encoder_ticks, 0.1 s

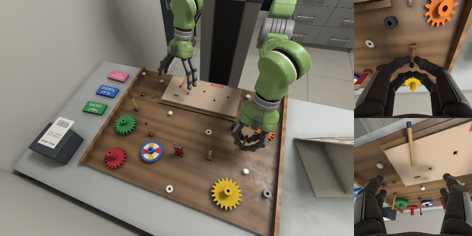R joints -30 -53 67 100 27 -122 -8, 375 -104 97, 36 -9 -93, 26 97 0, 126, tips 18 -71 147, 18 72 147, -18 71 147, -18 -72 147. L joints 0 -2 43 77 136 129 36, 566 192 88, 26 -3 -97, 13 99 0, 4, tips 18 8 147, 18 -12 147, -18 -7 146, -18 7 146. Torso joints 707. Base. Camera 838 122 596, -48 -26 -84, -35 93 -9
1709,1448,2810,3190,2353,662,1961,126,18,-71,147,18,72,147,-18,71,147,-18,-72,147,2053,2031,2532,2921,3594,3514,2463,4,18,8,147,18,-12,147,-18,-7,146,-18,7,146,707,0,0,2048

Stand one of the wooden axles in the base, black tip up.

1718,1429,2835,3165,2420,625,1976,106,18,-60,146,18,61,147,-18,59,146,-18,-60,146,2053,2031,2531,2921,3594,3513,2463,0,18,3,145,18,-5,145,-18,-4,145,-18,4,145,707,0,0,2048
